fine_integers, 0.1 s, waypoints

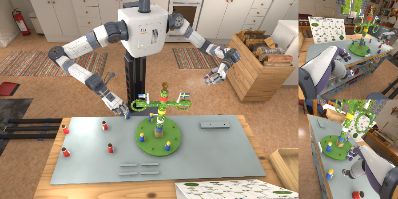R 442 -319 138, 9 30 -95, 93 32 19, 38, tips 15 20 125, 23 74 125, 6 73 126, -10 40 66, -21 39 59. L 493 229 215, -30 -65 -70, -84 53 -13, 36, tips 15 -21 125, 24 -73 125, 6 -72 125, -10 -40 66, -22 -39 59. Base. Camera 1055 -495 891, -60 34 -72, 45 89 4
44199,-31854,13837,-17156,-24759,-4605,3808,1503,2043,12483,2332,7353,12537,602,7347,12558,-976,4020,6609,-2143,3943,5943,49289,22879,21500,11225,-21604,6291,3590,1503,-2146,12472,2387,-7255,12528,645,-7218,12513,-989,-4013,6587,-2164,-3904,5915,0,0,0

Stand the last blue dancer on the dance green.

41979,-29602,11837,-17139,-24904,-4392,3732,1513,2048,12484,2330,7359,12536,600,7353,12555,-976,4009,6543,-2088,3950,5899,49273,22862,21511,11223,-21610,6278,3502,1567,-2105,12456,2387,-7258,12526,643,-7174,12544,-994,-4012,6576,-2143,-3902,5868,10,9,-3
